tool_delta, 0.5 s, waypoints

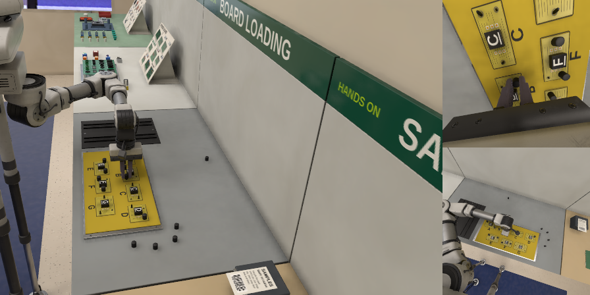R -276 844 1273, 0 100 0, -96 0 -30, 13. Base. Camera 1729, 4 48 88, 100 -9 0

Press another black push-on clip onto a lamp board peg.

R500500505501500500487 B500500500
